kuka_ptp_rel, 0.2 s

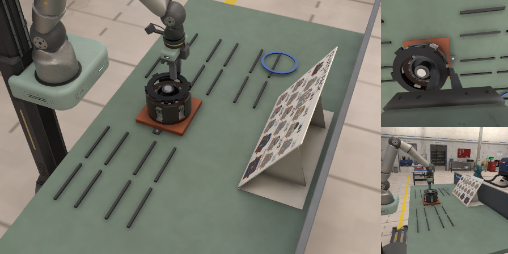R joints -6 16 2 116 -1 48 9, 471 62 128, 0 0 -100, 1 100 0, 25. Torso joints 520. Base. Camera 1011 -1057 1178, -28 63 -73, 92 39 -1

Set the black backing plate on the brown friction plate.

PTP_REL {A1 0.01, A2 0.96, A3 -0.03, A4 0.63, A5 -0.06, A6 -1.59, A7 0.01}
GRIP(15.8)
